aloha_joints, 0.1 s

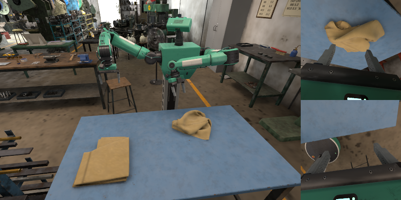R joints 20 120 -20 110 117 -83 7, 391 -572 1120, 0 0 -100, 0 -100 0, 110. L joints 105 0 -97 112 -95 98 -48, 431 -78 1015, 38 21 -90, -36 93 6, 75. Torso joints 615. Base. Camera 1361 -388 1564, -84 8 -54, 11 99 -1
[1.839, -0.009, -1.697, 1.959, -1.661, 1.704, -0.842, 0.68, 0.352, 2.095, -0.351, 1.913, 2.050, -1.454, 0.130, 1.00, 0.615, 0.000, 0.000, 0.000]

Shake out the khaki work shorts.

[1.846, -0.075, -1.790, 1.972, -1.715, 1.716, -0.681, 0.64, 0.353, 2.095, -0.353, 1.914, 2.049, -1.452, 0.130, 1.00, 0.616, 0.000, 0.000, 0.000]
